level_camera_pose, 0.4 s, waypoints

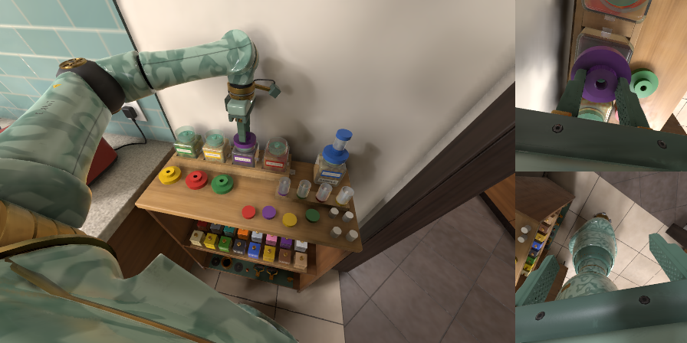R 404 140 -38, 1 100 0, 55 -1 -83, 110. L -41 320 446, 0 100 0, -22 0 -98, 36. Base. Head 27 48. Camera 463, 0 74 67, 100 0 0
R601535241501600500555499417110 L490580362500600500478500402036 B500500500 E500500

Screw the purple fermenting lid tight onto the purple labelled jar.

L490580362500600500478500402046
